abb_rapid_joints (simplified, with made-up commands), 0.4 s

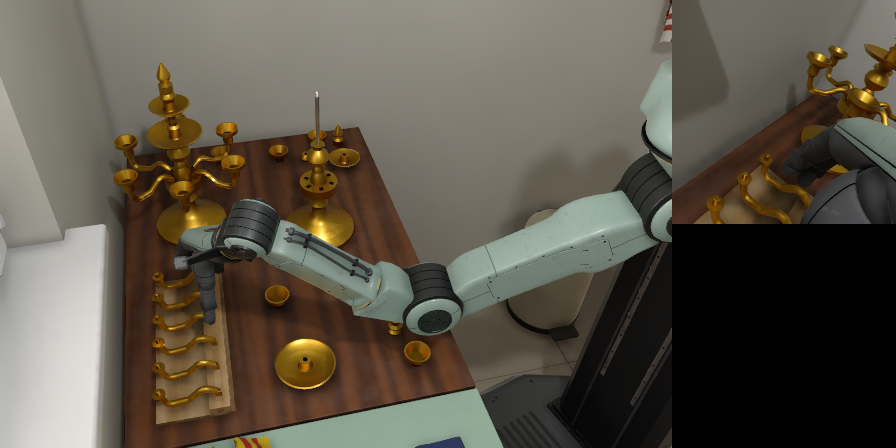R joints 22 56 75 -31 -102 59, 749 -362 144, 23 -2 -97, -1 -100 1, 115, tips 20 -13 147, 31 125 149, 8 126 150, -14 48 80. Torso joints 430. Base. Camera 898 433 1009, -35 -65 -68, -88 47 0
MoveAbsJ [21.5,55.9,74.8,-31.1,-101.8,59.0], v10, fine, tool0;
g_MoveTo 115.2;
Set_thumb [19.5,-13.2,147.4];
Set_index [30.9,125.0,149.1];
Set_middle [8.2,126.0,150.0];
Set_ring [-13.5,48.2,79.6];
Set_torso [430.0];
Set_base [0.0,0.0,0.0];

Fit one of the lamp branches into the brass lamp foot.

MoveAbsJ [21.3,55.6,75.7,-31.2,-102.2,58.9], v150, fine, tool0;
Set_thumb [19.5,-13.4,147.8];
Set_index [31.0,125.2,149.1];
Set_middle [8.5,125.3,150.5];
Set_ring [-13.7,48.1,80.0];
Set_base [55.7,-1.3,-2.8];
